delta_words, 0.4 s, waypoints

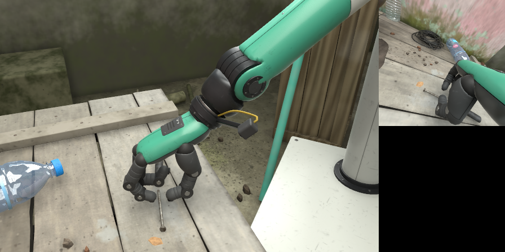R -52 478 510, -8 99 -10, -99 -9 -12, 5, tips 24 40 133, 27 77 135, 9 54 93. Camera 504, 0 53 85, 100 0 0

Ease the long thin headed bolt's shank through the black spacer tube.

R right 2 down 16 near 36 tipaway 5 ccw 2 tipright 4 close 1t500500500i500500500m500500500
